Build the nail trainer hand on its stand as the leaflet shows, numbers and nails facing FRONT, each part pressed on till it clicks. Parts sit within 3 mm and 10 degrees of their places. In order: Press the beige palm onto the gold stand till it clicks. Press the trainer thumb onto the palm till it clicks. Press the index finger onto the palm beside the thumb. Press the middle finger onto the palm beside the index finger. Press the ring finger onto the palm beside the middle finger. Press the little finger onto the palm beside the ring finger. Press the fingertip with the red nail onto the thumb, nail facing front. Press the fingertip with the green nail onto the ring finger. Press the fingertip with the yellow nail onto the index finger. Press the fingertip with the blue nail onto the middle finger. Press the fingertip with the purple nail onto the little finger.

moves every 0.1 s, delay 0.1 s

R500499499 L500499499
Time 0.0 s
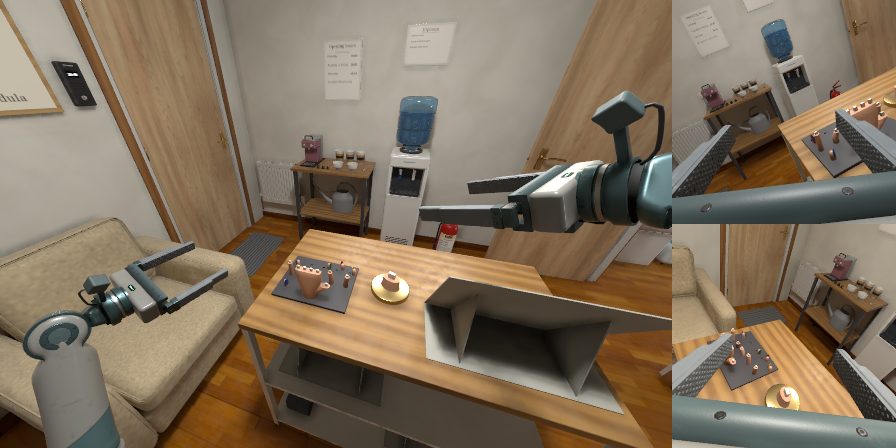C531 R553544345455541579583488554128e647572292 L418596366553509585582523447128e405656262

R500498499 L500498499
R500494499e500496500 L500494499e500495501
R500488499e500490500 L500488499e501488501
R499481498e500482500 L500481499e501481500
R500474498e499476501 L499474499e500475501
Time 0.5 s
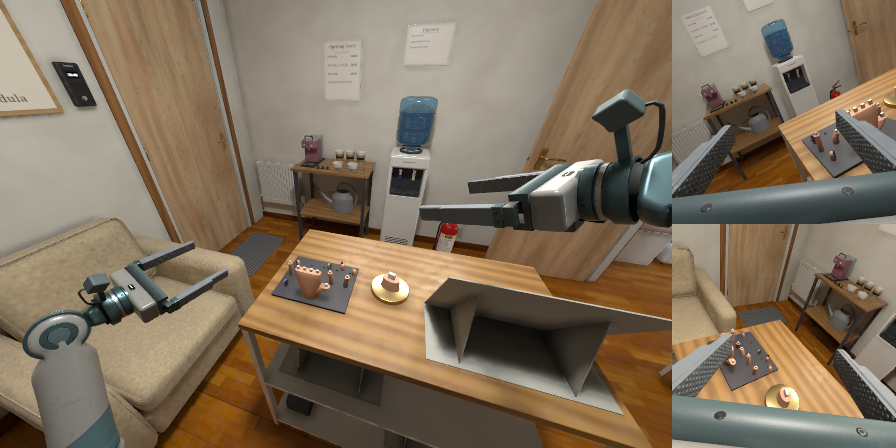C531 R553544345455541579583488554128e647572292 L418596366553509585582523447128e405656262

R500468498e499471502 L499468499e498471503
R500464499e498468503 L499464499e497469505
R499465499e499469502 L500466499e498469504
R499468499e499470501 L500468499e499470502
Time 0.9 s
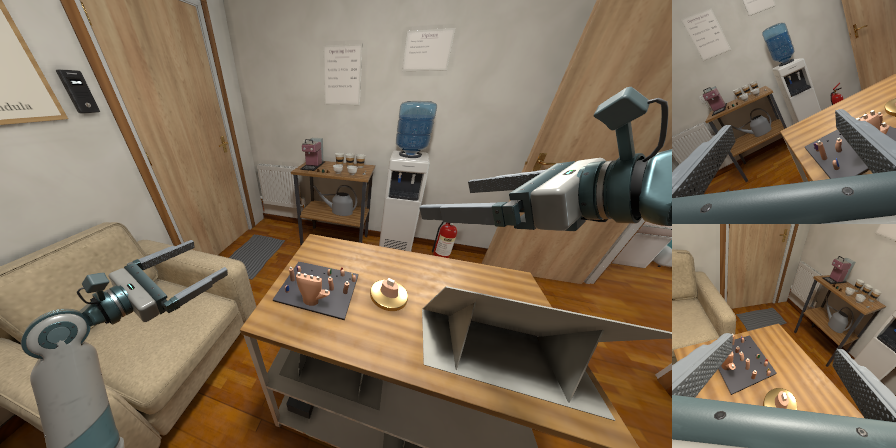C531 R553543345455541579583488554128e646571292 L418595366553509585582523447128e405656263

R499470498e500472500 L500470499e500471500
R500470498e500472500 L500470498e500471500
R500470498e499472500 L500470498e500471501
R500471499e500473500 L500471498e501472501
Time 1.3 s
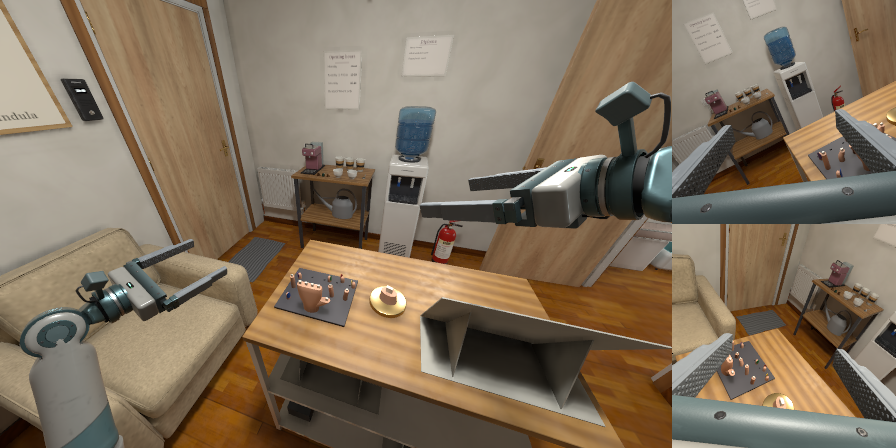C531 R553542345455541579583488554128e646571292 L418594366553509585582523447128e404655263

R500472499e500474500 L500472499e501472501
R500472499e499474500 L500471499e501472501
R500471499e499473501 L500470499e500471501
R500470498e499473501 L500470499e500471501
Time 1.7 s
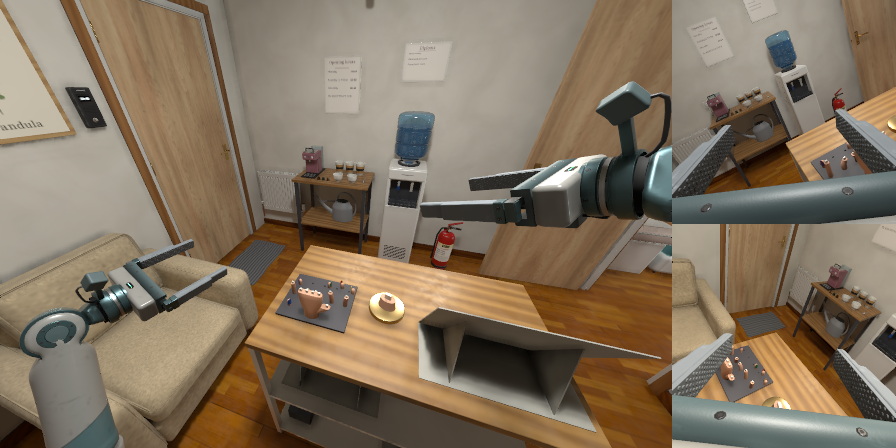C531 R553542345455541579583488554128e646571292 L418594366553509584582523447128e404656263

R499470498e499472501 L499470499e500471501
R499471498e500473500 L499471499e501472500
R499471499e500473500 L499471499e501471501
R500471499e500473500 L500471499e501472500
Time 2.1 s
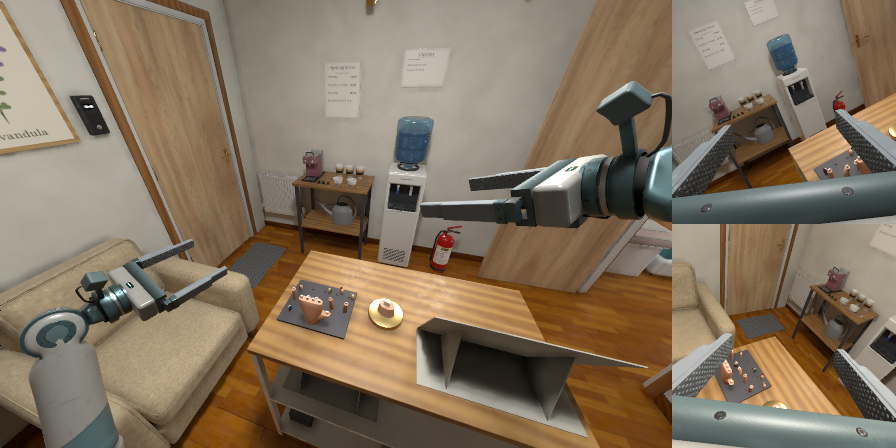C531 R553542345455541579583488554128e646571292 L418594366553509585582523447128e404655263

R500471499e500473500 L500471499e501472500
R500471499e500473500 L500471499e501472500
R500472498e500474499 L500473498e502472500
R500476498e501477498 L500476498e504474497
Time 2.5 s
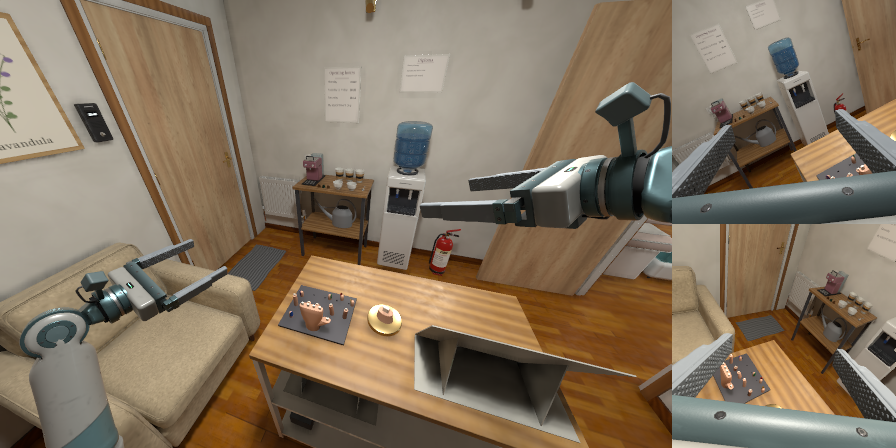C531 R553542345455541579583488554128e646571292 L418594366553509585582523447128e404656263

R500482498e501483498 L500482498e504479497
hold
hold
hold
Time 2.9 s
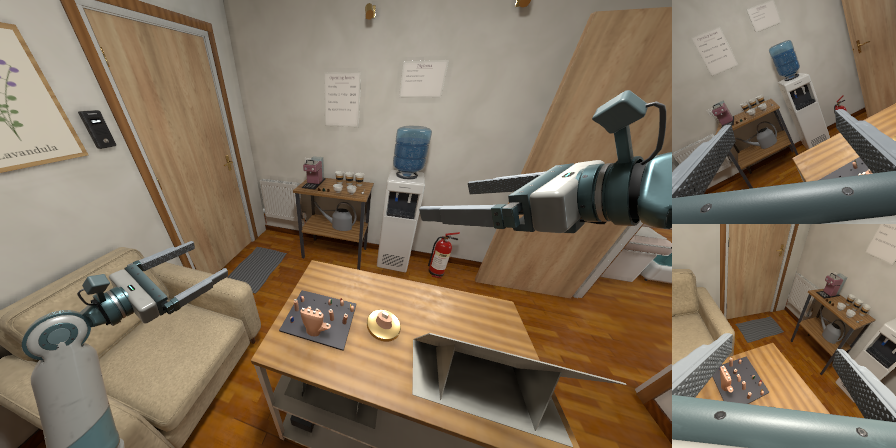C531 R553544345455541579583488554128e647572291 L418596366553509585582523447128e405656262

hold
R499498499
hold
hold
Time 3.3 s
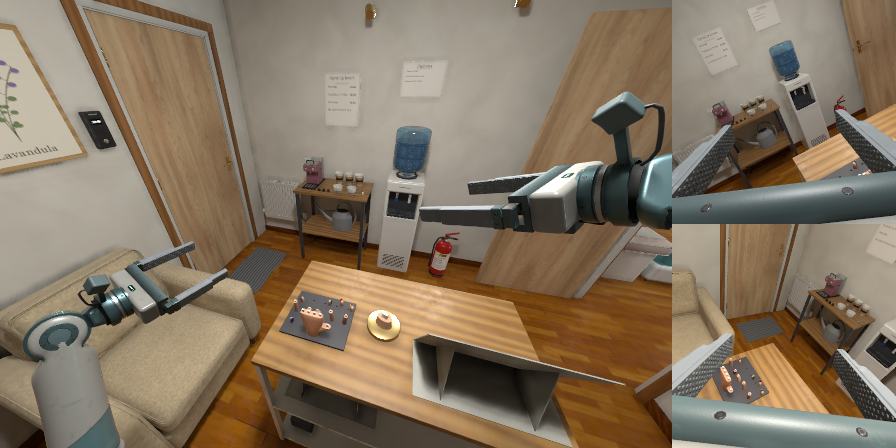C531 R553544345455541579583488554128e647572291 L418596366553509585582523447128e405656262

B500501498
B500505491
B500510480
B499517468
B499523458
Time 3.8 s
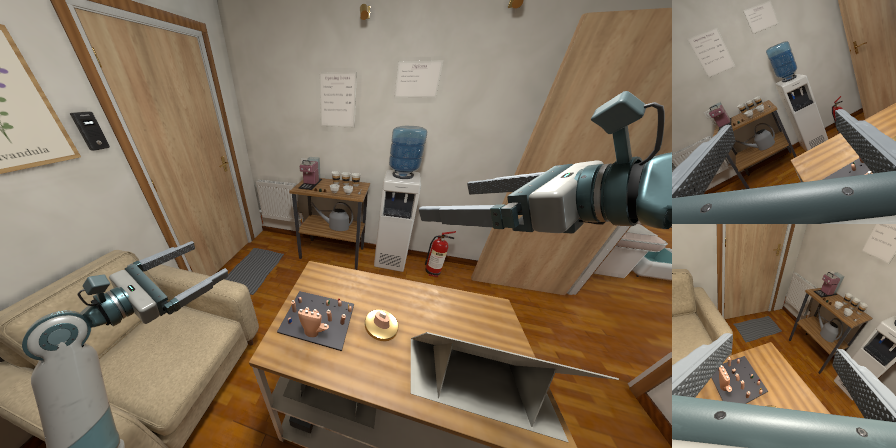C531 R553544345455541579583488554128e646572291 L418596366553509585582523447128e404656261

B500528448
B501532439
B500536431
B500539425
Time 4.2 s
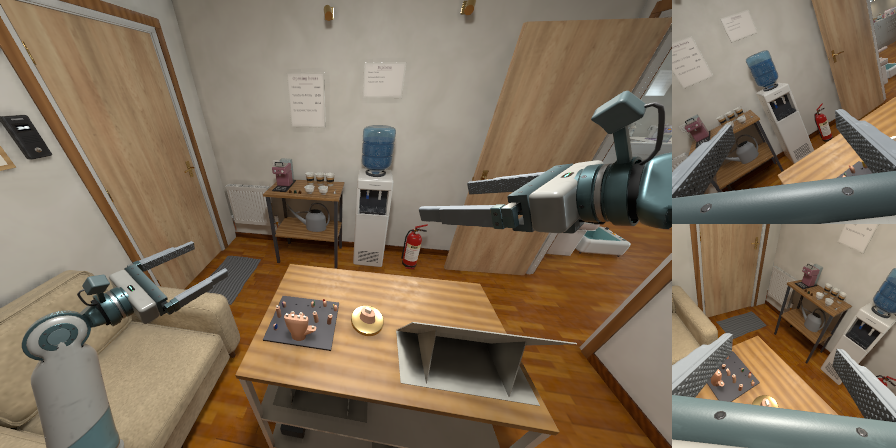C531 R553544345455541579583488554128e646572292 L418596366553509585582523447128e405656262

L499499499 B501541420
B501543418
B501543417
B501543418
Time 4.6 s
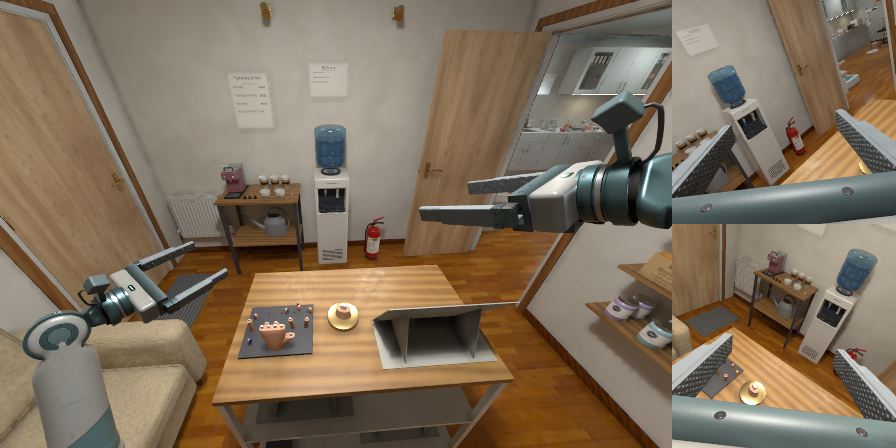C531 R553544345455541579583488554128e646572292 L418596366553509584582523447128e405656262

B501542420
B501539424
B501536430
B500532438
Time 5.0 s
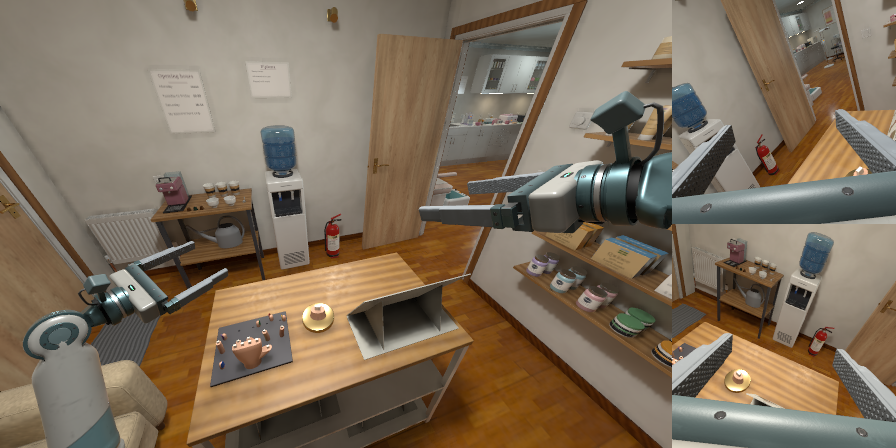C531 R553544345455541579583488554128e647572292 L418596367553509584582522447128e406656262

B500528446
B500523455
B500518466
B499512478
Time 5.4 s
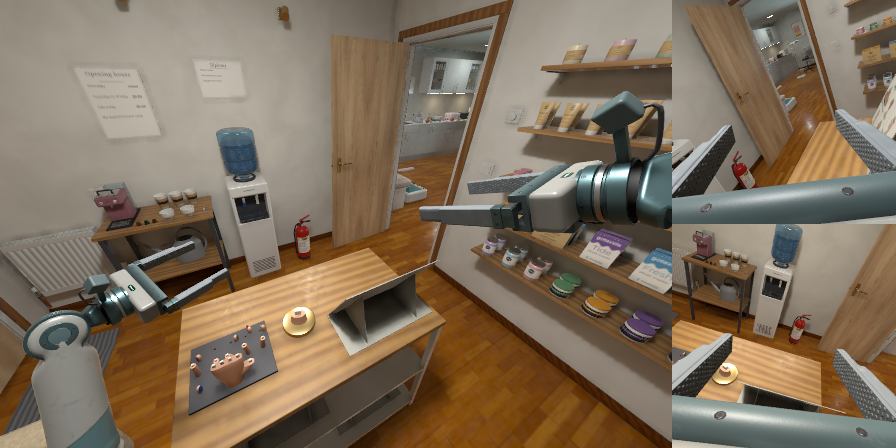C531 R553544345455541579583488554128e647572292 L418596366553509584582523447128e406656262

B499505490
hold
hold
hold
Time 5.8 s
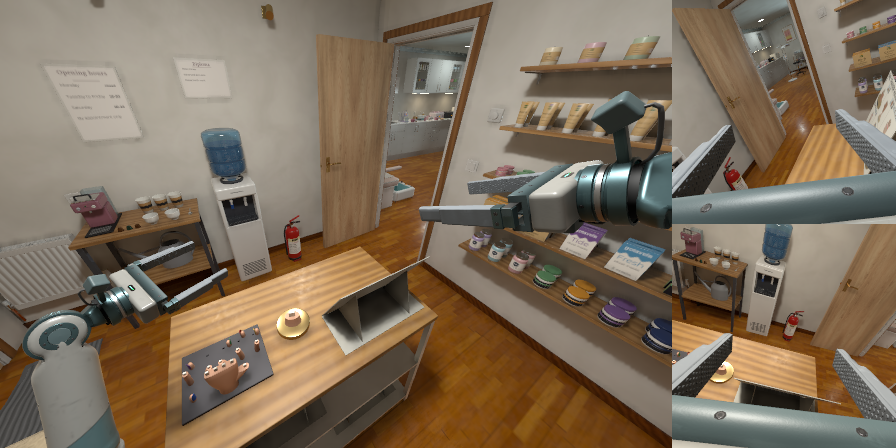C531 R553544345455541579583488554128e647572292 L418596366553509584582522447128e406656262

hold
hold
hold
hold
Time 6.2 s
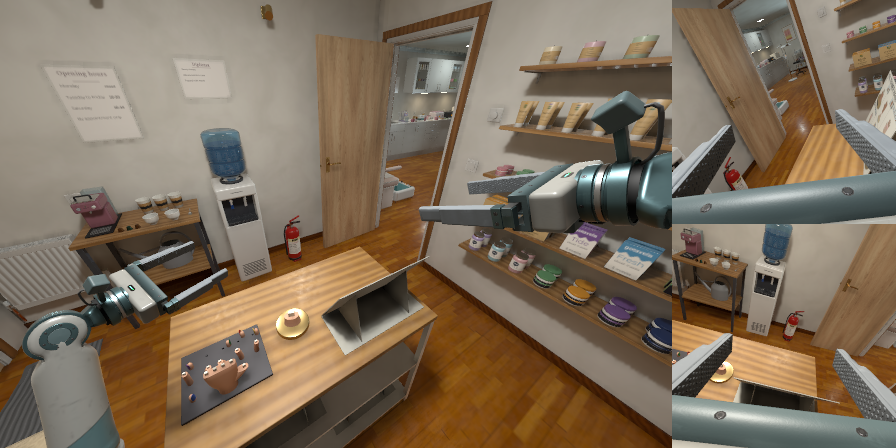C531 R553544345455541579583488554128e646572291 L418596366553509585582523447128e405656262

hold
L506502504
L513505510499502500500
L527512520496507501500
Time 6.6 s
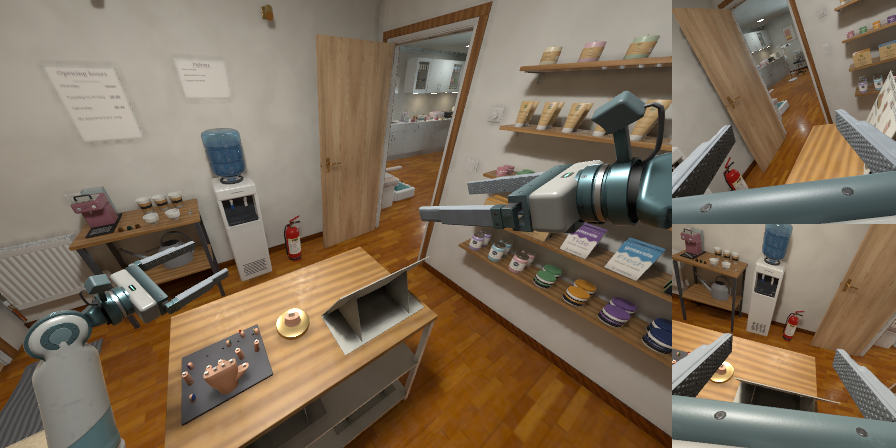C531 R553544345455541579583488554128e647572292 L419596367553509584582523447128e405656262

L539517529492513502500
L548522535489518504500
L552524537487521505500
L553525537486522506500e494475553
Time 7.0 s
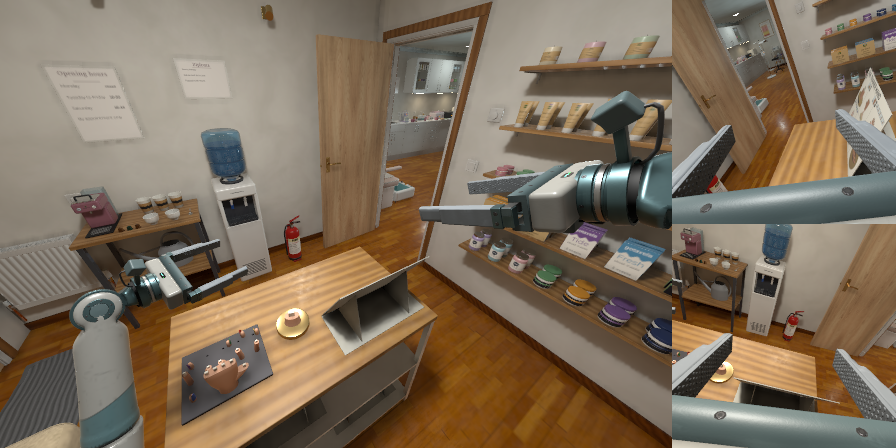C531 R553544345455541579583488554128e646572292 L431602376564517575573519434128e405654269

L553525536486523507500e498471557
L553525536486523508500
L552525536487523509500
L552525536488523510500
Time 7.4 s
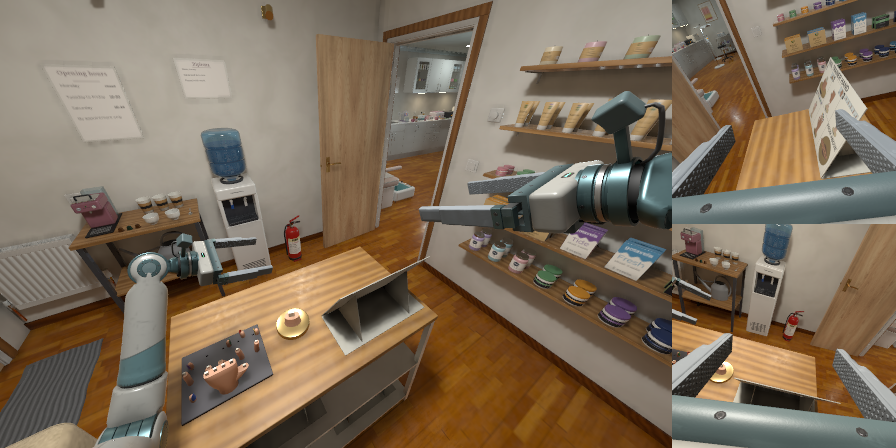C531 R553544345455541579583488554128e647572291 L448610388578531554553513416128e404646286

L551525536489523510500
L550525536489523511500
L549525535490523512500
L548524535491521512500
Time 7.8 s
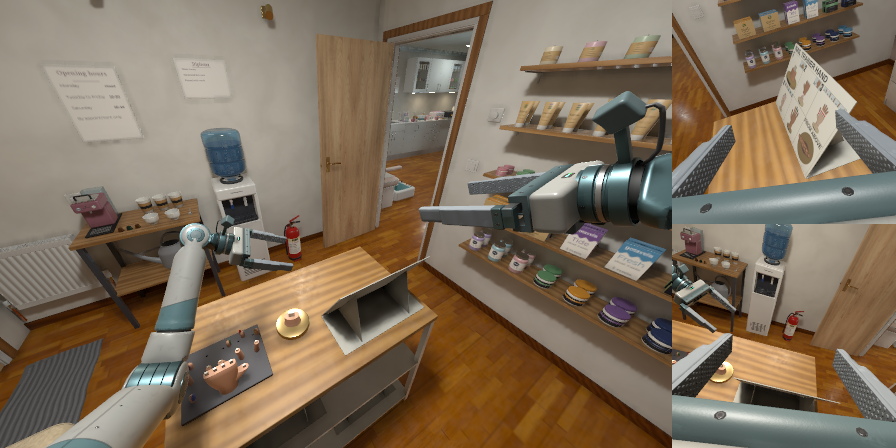C531 R553544344455541579583488554128e647572291 L464619400585545528528506404128e408633305

L546522534493519511500
L538518529496513509500
L529512522498508506500
L517507512
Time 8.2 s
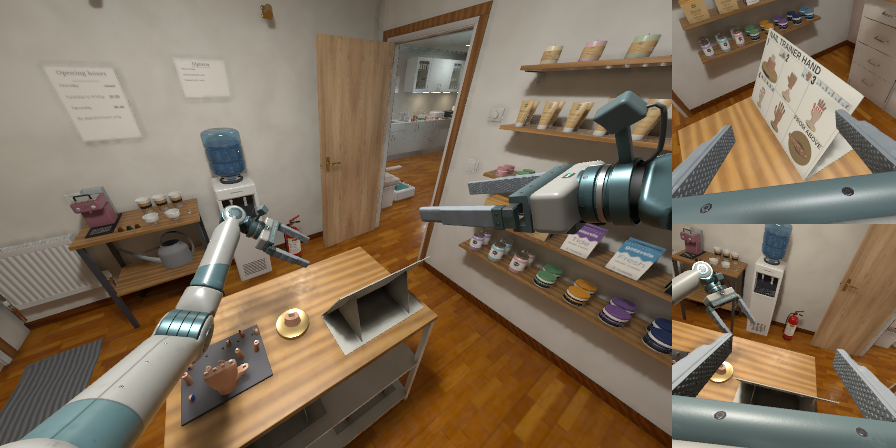C531 R553544344455541579583488554128e646572291 L478626410583556507508500400128e418615323

hold
hold
hold
hold
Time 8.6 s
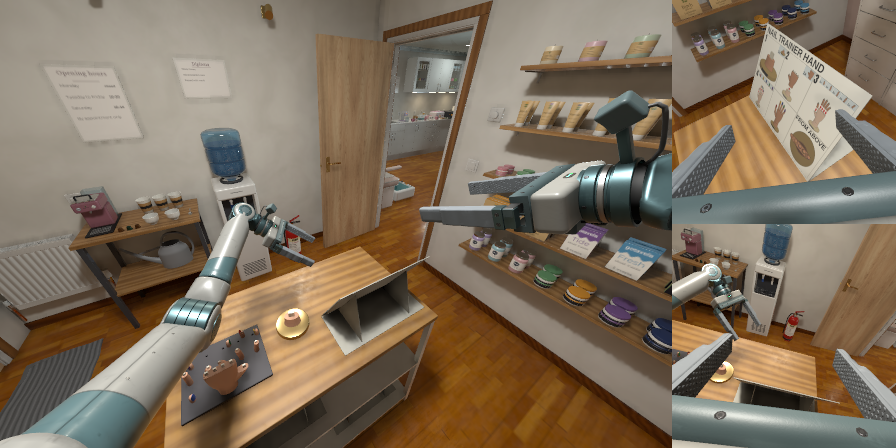C531 R553544344455541579583488554128e646572291 L481627413582557505506500400128e422611327

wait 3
L499498498
hold
L499498498
L499498498
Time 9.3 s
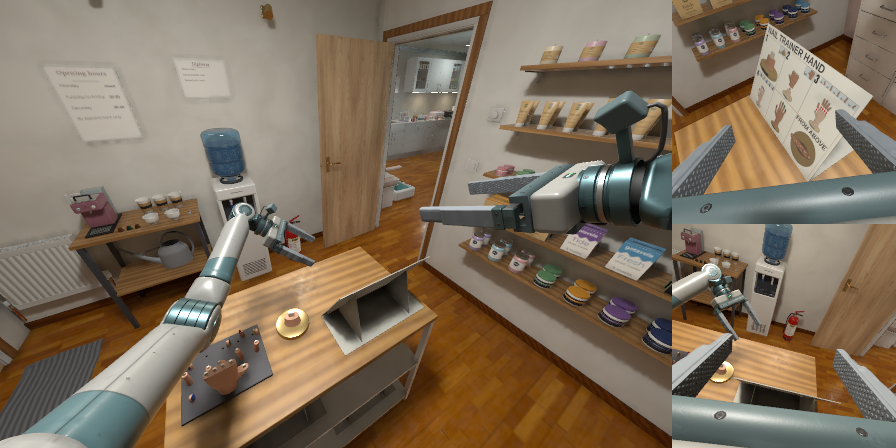C531 R553544344455541579583488554128e646572291 L481627413582557505506500400128e422611327

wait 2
L492501492
L483504486500499501500
L468510475500497502500
L456514465500495503500
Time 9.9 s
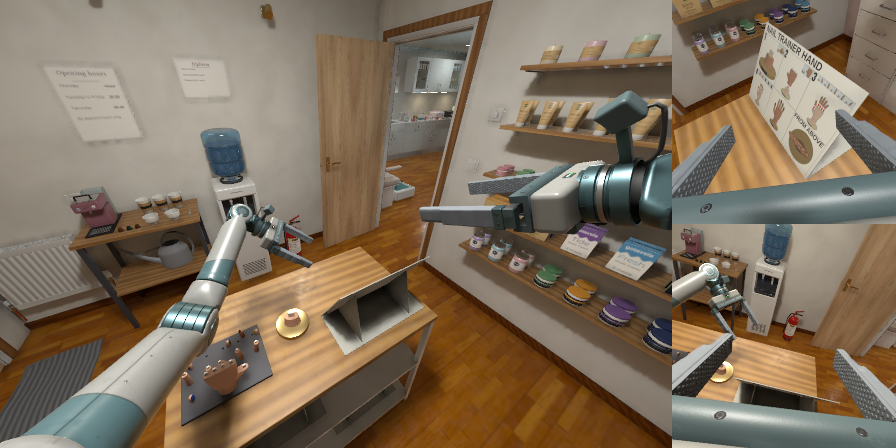C531 R553544344455541579583488554128e646572291 L478628411581558506507500400128e420612325

L446518458499493505500
L442519455499492506500
L441519454498491507500
L441520454498491507500
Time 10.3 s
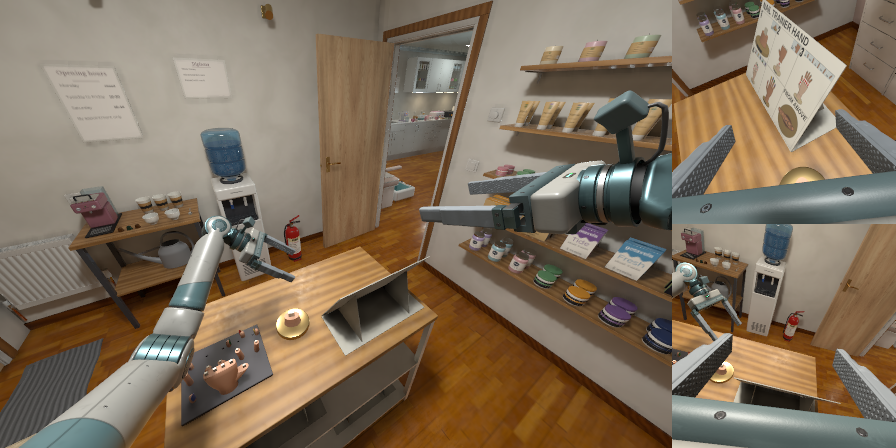C531 R553544344455541579583488554128e647572291 L462633399577562512515501401128e409624314

L441520454498491507500
L441520454498491507500
L441520454498491507500e450510447
L441520454497491507500e449505445
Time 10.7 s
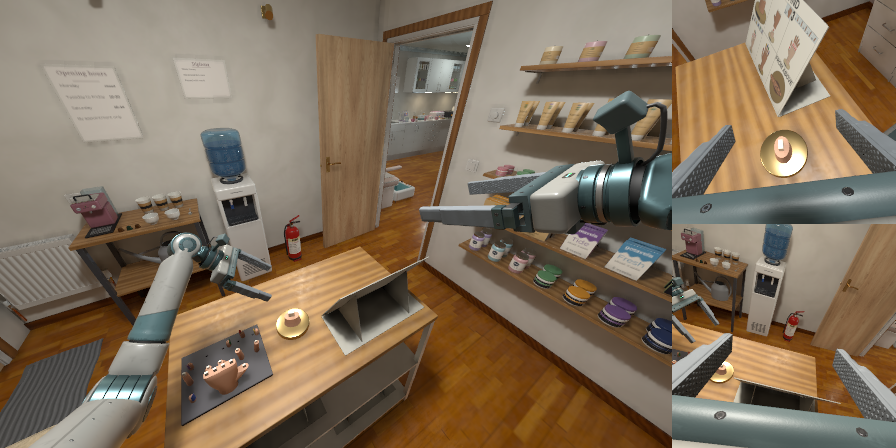C531 R553544344455541579583488554128e647572291 L444640385570568519526500403128e395632298

L440520454497491507500
L440520453497491506500
L441520453497491506500
L441520453497491507500
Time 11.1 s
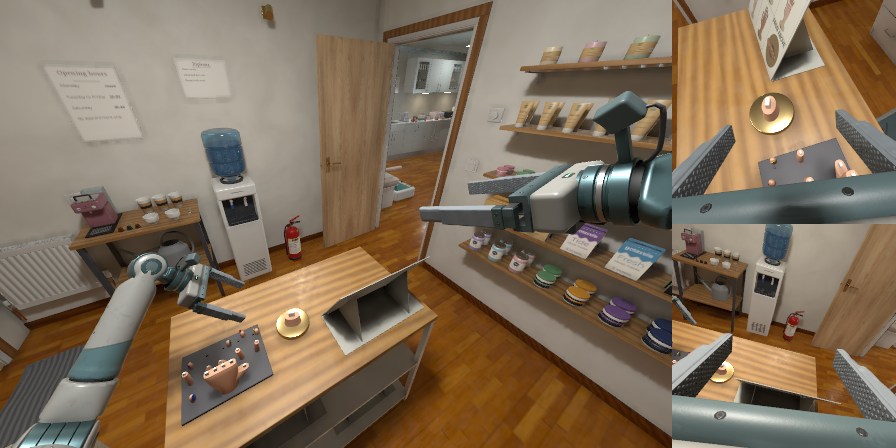C531 R553544344455541579583488554128e647572291 L425647371563574524536500407128e380634280

L442520454497491507500
L441519454496491507500
L442519454496491506500
L444518455497493505500
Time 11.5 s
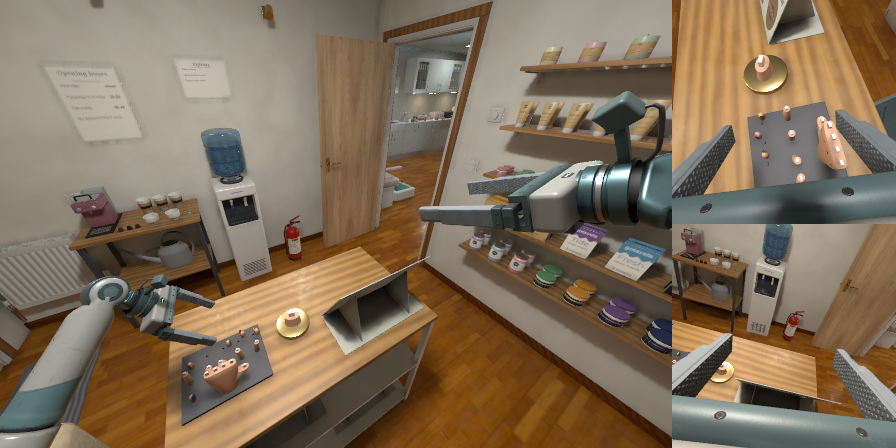C531 R553544345455541579583488554128e647572291 L406653357555579528545500411128e370634262

L453515462498495504500
L465511471
L479506482
hold
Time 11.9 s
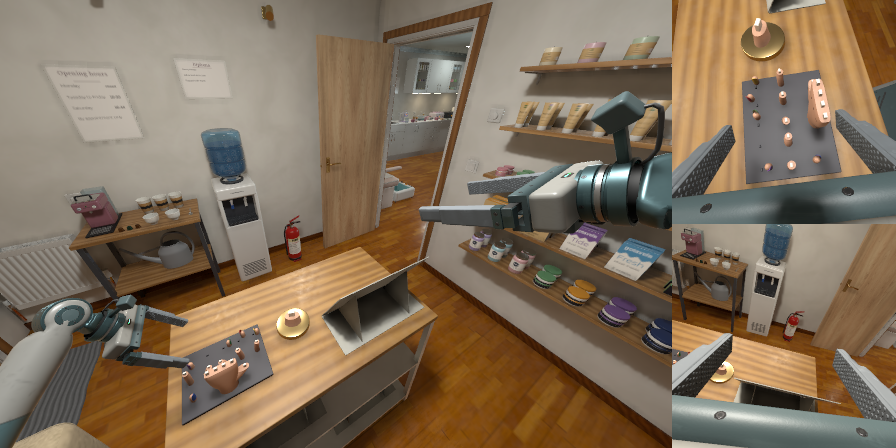C531 R553544345455541579583488554128e647572292 L392658346550581529550500414128e364632247

hold
hold
hold
hold
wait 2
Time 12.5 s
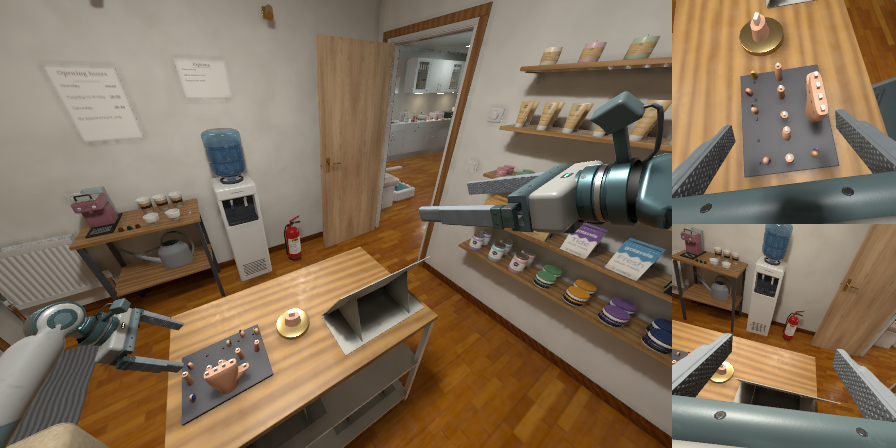C531 R553544345455541579583488554128e647572292 L390659344550582529550500414128e363631245

L501500499
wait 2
L508503498500500500460e506506502
L516507495500500500460
L530515491499500501460
L542522487499500501467
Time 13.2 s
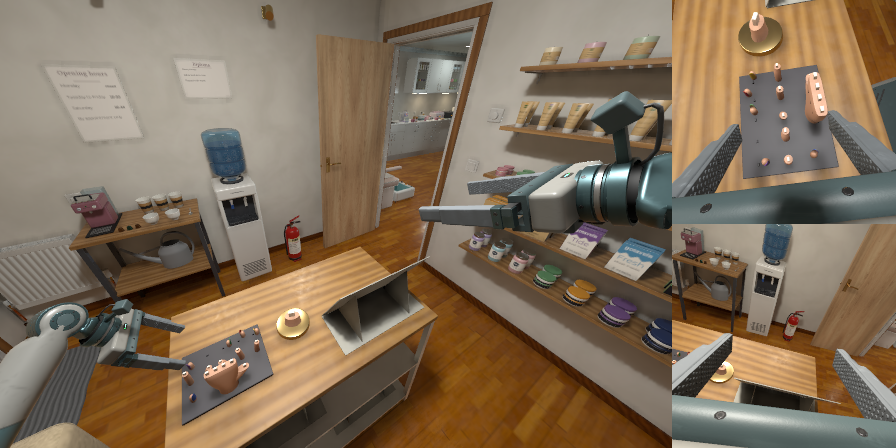C531 R553544345455541579583488554128e647572292 L392660344550582529550500413095e365633244

L551528486499500502500
L553530487
L545525490
L534519493
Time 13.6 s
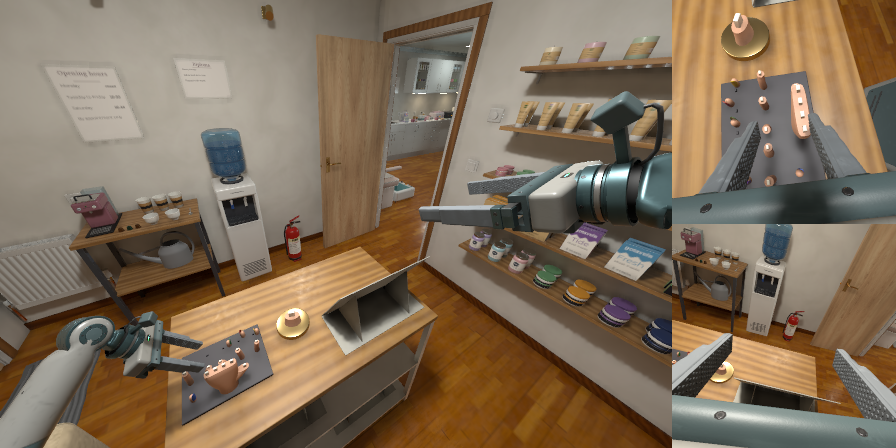C531 R553544345455541579583488554128e647572292 L406668340548583528550500414062e371639241

L520511496
L510505498500500500500
hold
hold
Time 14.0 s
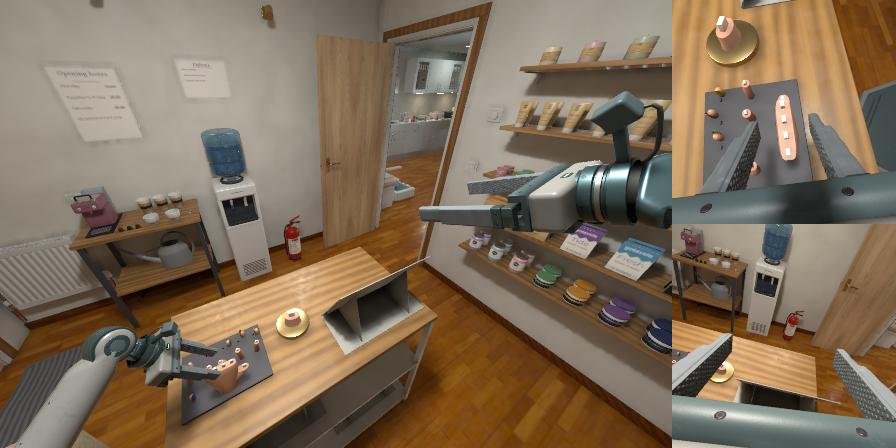C531 R553544345455541579583488554128e647572292 L414673339548583528550500414062e375643239

hold
L501505500
L503513501
L506526503
L509535504
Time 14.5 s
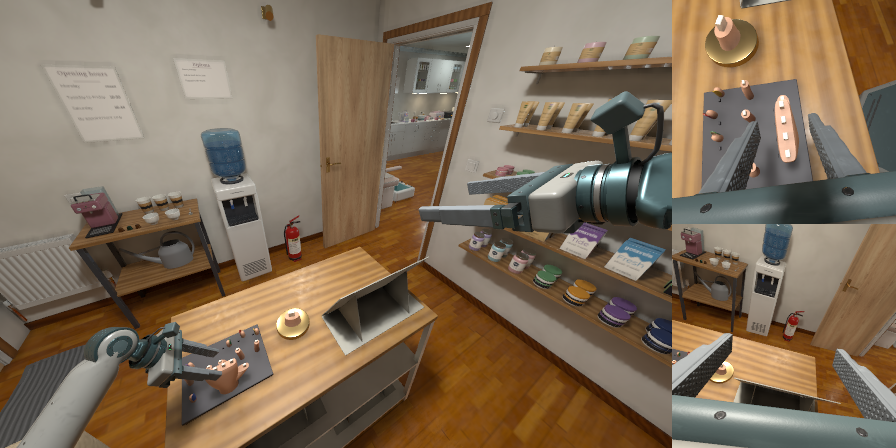C531 R553544345455541579583488554128e647572292 L415674339548583528550500414062e376643239

L509536504
L509531503
L505521503
L504513501
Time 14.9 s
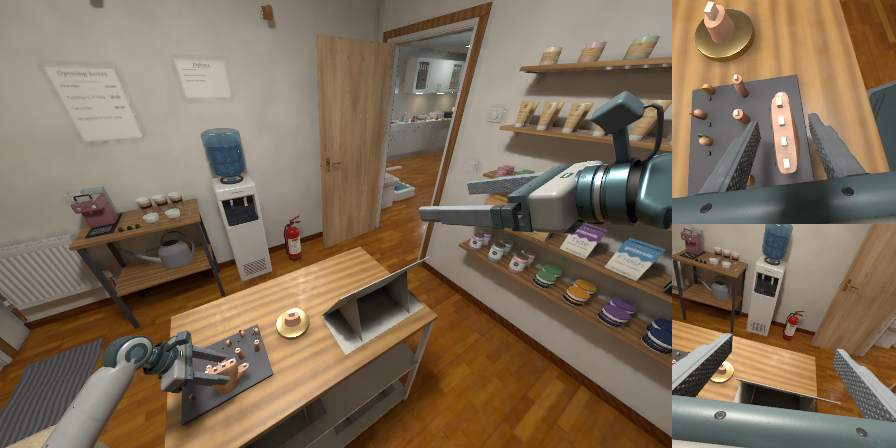C531 R553544345455541579583488554128e647572292 L417685341548583528550500414062e380647239

hold
L501503500
hold
L500500499
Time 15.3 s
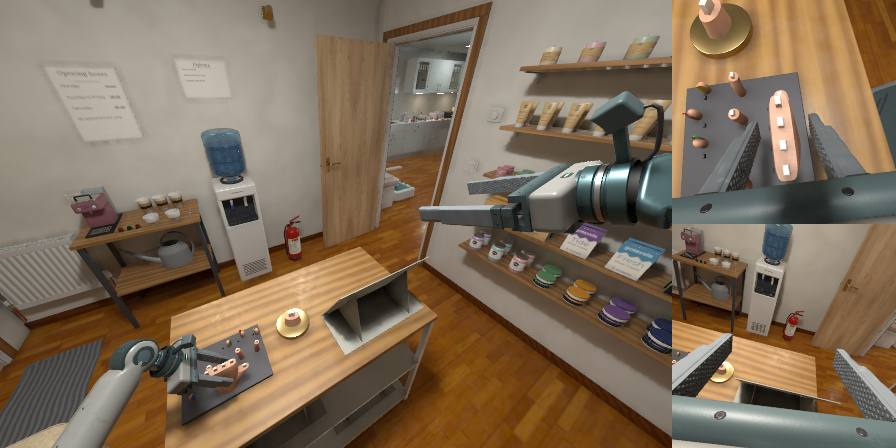C531 R553544345455541579583488554128e647572292 L418689341548583528550500414062e382648239

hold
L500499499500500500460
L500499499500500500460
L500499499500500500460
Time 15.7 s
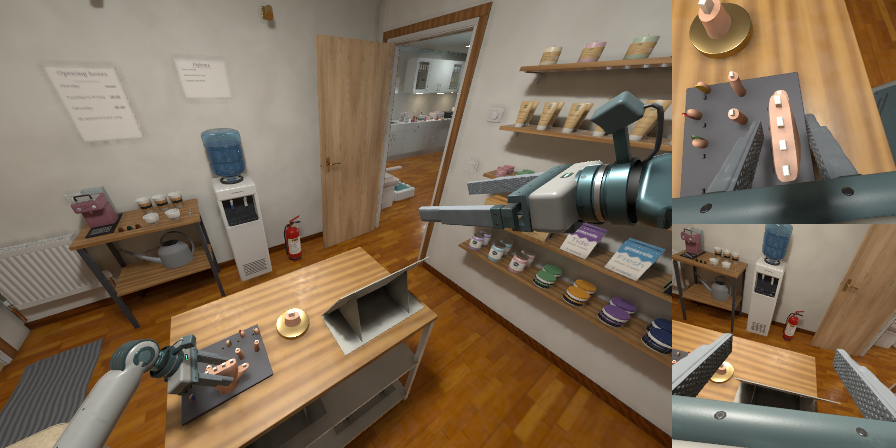C531 R553544345455541579583488554128e647572292 L418689341548583528550500414038e382648239

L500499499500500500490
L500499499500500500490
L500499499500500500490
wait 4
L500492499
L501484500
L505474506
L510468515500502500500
